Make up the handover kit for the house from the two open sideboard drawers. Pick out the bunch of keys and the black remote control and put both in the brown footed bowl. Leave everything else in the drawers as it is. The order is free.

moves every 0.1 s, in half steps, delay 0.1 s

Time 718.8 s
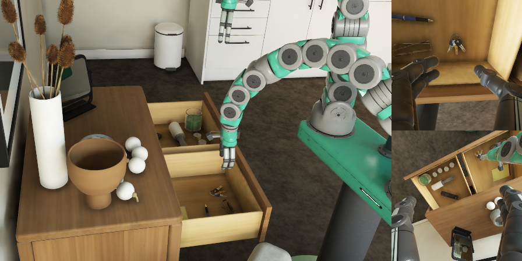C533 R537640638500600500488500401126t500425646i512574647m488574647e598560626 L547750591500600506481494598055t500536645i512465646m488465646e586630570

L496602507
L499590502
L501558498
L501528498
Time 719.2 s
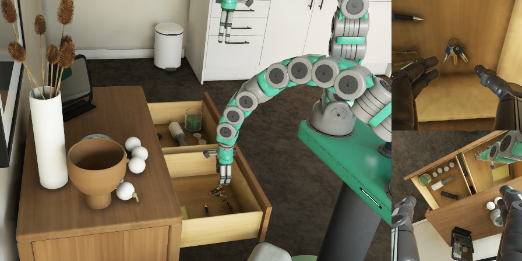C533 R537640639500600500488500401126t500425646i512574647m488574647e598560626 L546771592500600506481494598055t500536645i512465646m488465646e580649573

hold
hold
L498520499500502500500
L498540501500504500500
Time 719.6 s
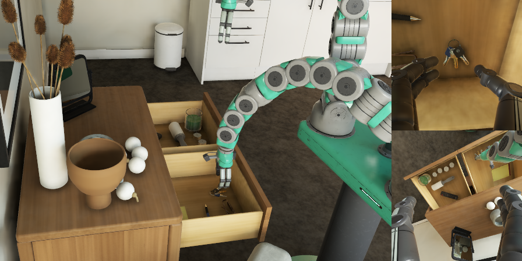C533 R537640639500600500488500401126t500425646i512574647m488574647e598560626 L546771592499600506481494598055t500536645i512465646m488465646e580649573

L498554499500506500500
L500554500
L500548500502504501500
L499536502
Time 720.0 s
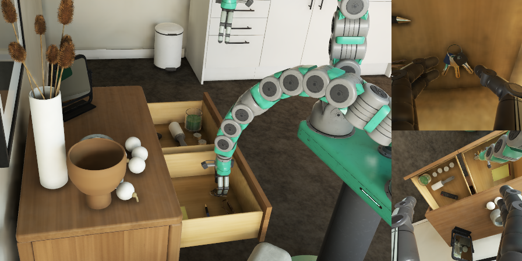C533 R537640639500600500488500401126t500425646i512574647m488574647e598560626 L546783592500600506484494599055t500536645i512465646m488465646e576660572

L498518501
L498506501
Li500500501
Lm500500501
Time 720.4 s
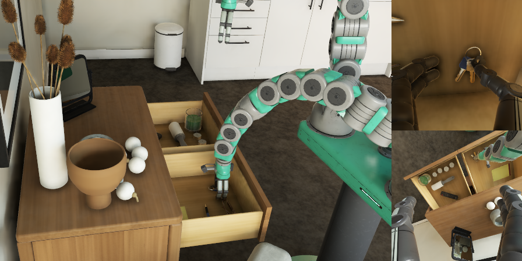C533 R537640639500600500488500401126t500425646i512574647m488574647e598560626 L546785592499600507485493599055t500537645i512465646m488465646e576661572

L498502501
L498486508500502500500
L495468517500504500500
L491464533500508500500
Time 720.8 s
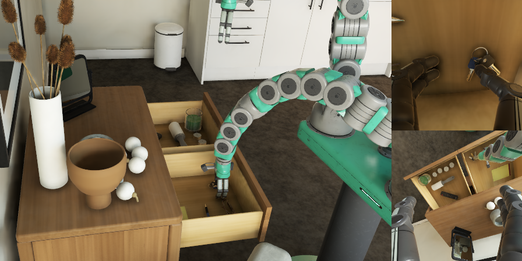C533 R537640639500600500488500401126t500425646i512574647m488574647e598560627 L546783593499600506486493599055t500537645i512464647m488464647e576661572

L491472541500512500500
L496486530500510500500
hold
hold
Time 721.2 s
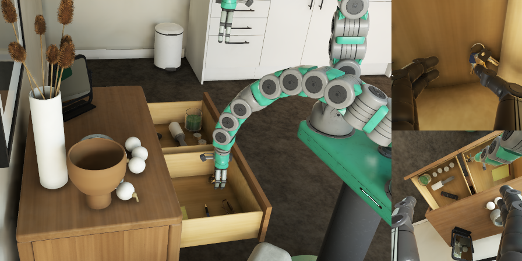C533 R537640639500600500488500401126t500425646i512574647m488574647e598560626 L544778599500600506492494599055t500537645i512464647m488465647e578658576

L500500500
Lt500511500
Lt500515501
Lt500506502
Lt500503502
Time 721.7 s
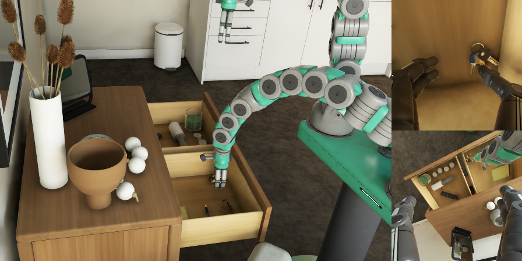C533 R537640639500600500488500401126t500425646i512574647m488574647e598560627 L544778599500600506492494599064t500545646i512464647m488465647e578658576

Lt500503502
Lt500505502
Lt500506501
Lt500507501
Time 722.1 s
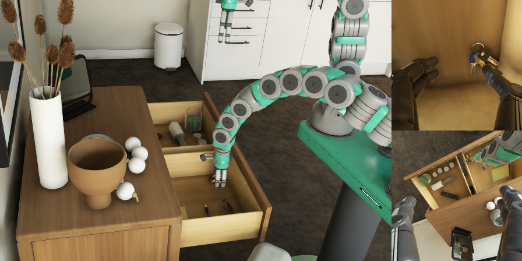C533 R537640639500600500488500401126t500425646i512574647m488574647e598560626 L544778599500600506492494599069t500551648i512464647m488465647e578658576

Lt500508500
Lt500508500
Lt500508499
Lt500508499
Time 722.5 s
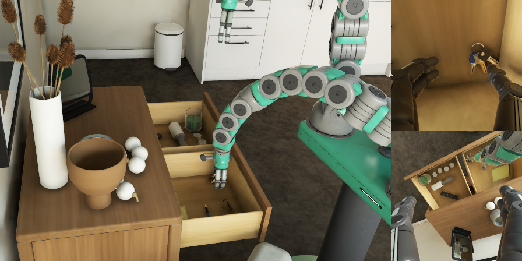C533 R537640639500600500488500401126t500425646i512574647m488574647e598560626 L544778599500600506492494599078t500560649i512464647m488465647e578658576

Lt500508499
L500500500500498500500t500508498
L501502502498492499500t500508498
L505504505496484499500t500509497
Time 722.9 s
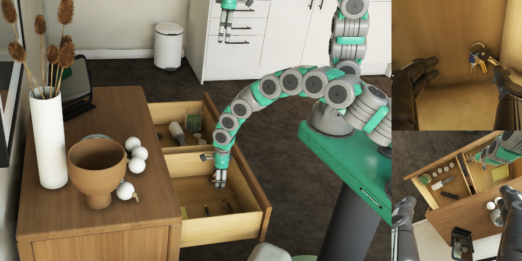C533 R537640639500600500488500401126t500425646i512574647m488574647e598560626 L544778599500600506491494599090t500571647i512464647m488465647e578658576

L506506508494478498500
L506506508494474498500t500503499
L506506508494474498500
L506506508494476498500t500502499
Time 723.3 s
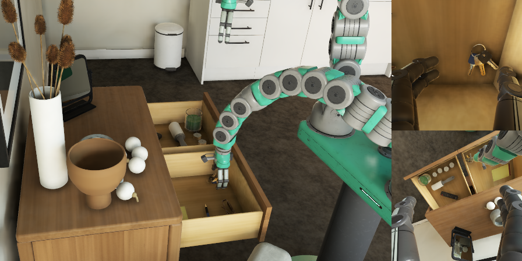C533 R537640638500600500488500401126t500425646i512574647m488574647e598560626 L546780600500600503475497597096t500577645i512464647m488465647e578659579

L506508508494478498500t500504497
L506512510496480499500
L504522507498486499500
L500530506498492499500
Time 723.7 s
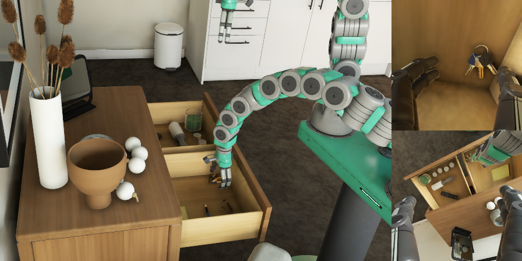C533 R537640638500600500488500401126t500425646i512574647m488574647e598560626 L547781601501600499462501592094t500575646i512464647m488465647e579661581

L501526504
hold
hold
hold
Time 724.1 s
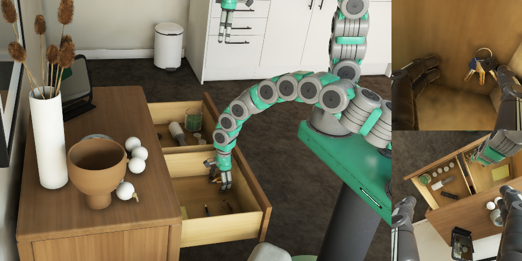C533 R537640639500600500488500401126t500425646i512574647m488574647e598560626 L547785602501600499458502591093t500574646i512464647m488465647e578665581

Lt500499498
hold
Lt500499499
hold
L500500500
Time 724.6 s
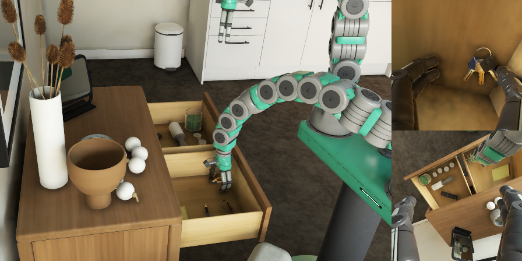C533 R537640638500600500488500401126t500425646i512574647m488574647e598560627 L547785602501600499459502591091t500573645i512464647m488465647e578665581

hold
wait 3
L505500489498500499500
L510500476
L515500465498500499500
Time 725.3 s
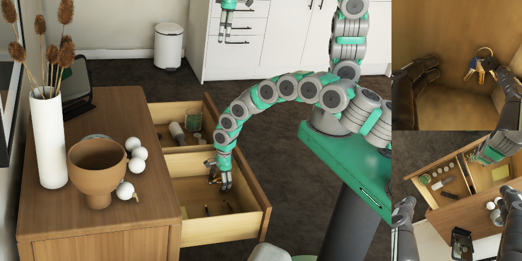C533 R537640639500600500488500401126t500425646i512574647m488574647e598560626 L548785601501600498459502591092t500573645i512464647m488465647e578665581

L517500459
L516500463
L514502469
L506500483
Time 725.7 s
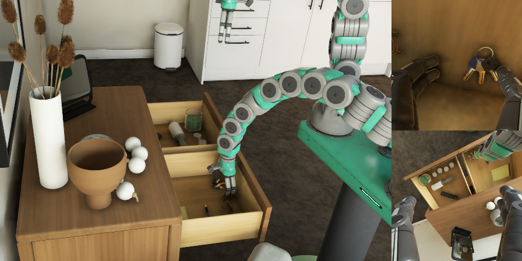C533 R537640639500600500488500401126t500425646i512574647m488574647e598560627 L551785592501600498459502591092t500573644i512464647m488465647e579662578

hold
hold
L500500500
hold
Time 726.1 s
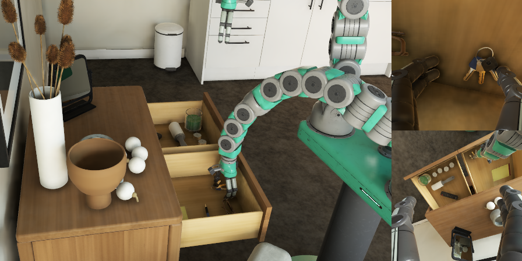C533 R537640639500600500488500401126t500425646i512574647m488574647e598560627 L551785592501600498459503591092t500573644i512464647m488465647e579661578

L500498500t500483501
L497492503500502500500t500478501
L496486509502502501500t500477501
L492482514504504501500t500483500
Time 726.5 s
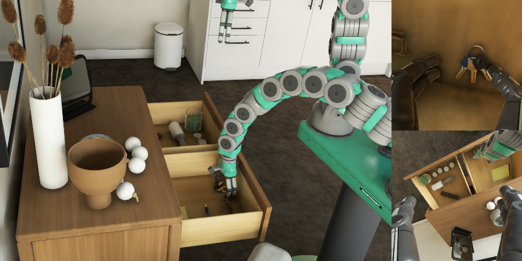C533 R537640639500600500488500401126t500425646i512574647m488574647e598560627 L551784592501600498460502591071t500553646i512464647m488465647e580660578

L491482518506504502500t500486500
L489486520505506503500t500489500
L488492524505506503500t500498499i500503499m500503499
L487496526508508502500t500500499i500500499m500500499
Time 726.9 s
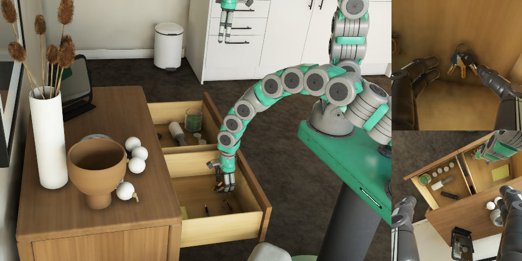C533 R537640638500600500488500401126t500425646i512574647m488574647e598560626 L549781596499600501463499593058t500539646i512465647m488465647e580658578

L488496524508506502500t500498500i500499500m500499500
L489496520505506503500
L492498514503504503500
L496500507504502501500
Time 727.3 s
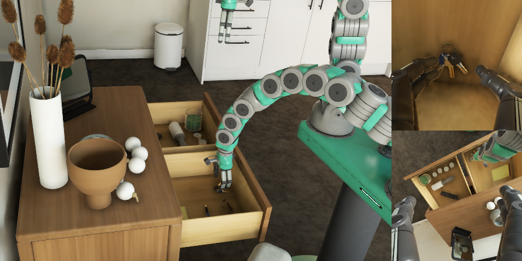C533 R537640639500600500488500401126t500425646i512574647m488574647e598560626 L547780601498600505467494594056t500537646i512464647m488464647e579658579

hold
hold
L505508489500502500500
L508516477
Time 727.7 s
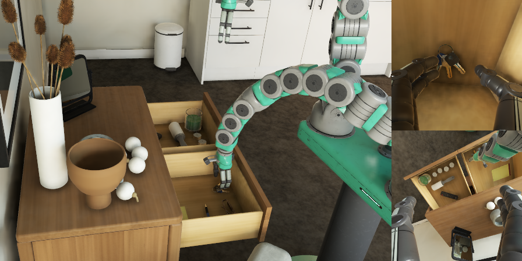C533 R537640639500600500488500401126t500425646i512574647m488574647e598560627 L546780601498600507467493594056t500537646i512464647m488464647e579659579

L507524479500502500500
L502524492
L501518498
hold
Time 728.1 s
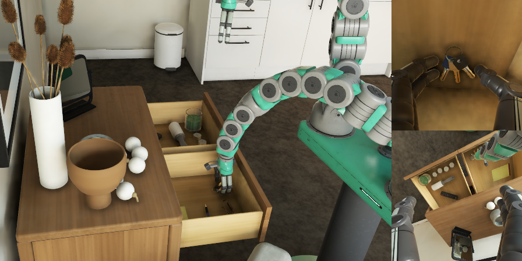C533 R537640638500600500488500401126t500425646i512574647m488574647e598560627 L548785598498600506468493595056t500537646i512464646m488464646e578661577

hold
L498504499t500495500i500505500m500505500
L498502499
Lt500495500
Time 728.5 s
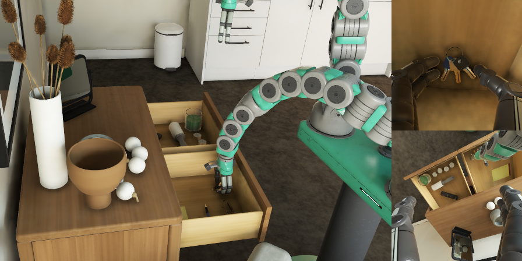C533 R537640639500600500488500401126t500425646i512574647m488574647e598560627 L548785598498600506468494595052t500535646i512466646m488466646e578661577

Lt500494500i500505500m500505500
Li500505500m500505500
Lt500494499
Lt500494499i500505500m500505500
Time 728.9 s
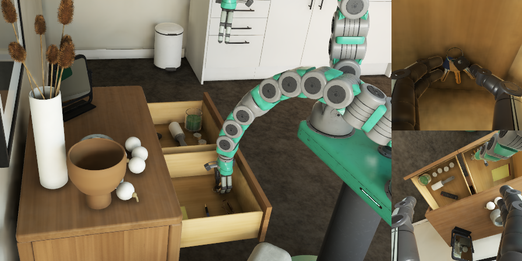C533 R537640638500600500488500401126t500425646i512574647m488574647e598560627 L548785598498600506468493595039t500528646i512472646m488471646e578661577

Lt500495500i500504500m500505500
Lt500496500i500504500
Lt500496500i500504500m500504500
Lt500495500i500504500m500499500
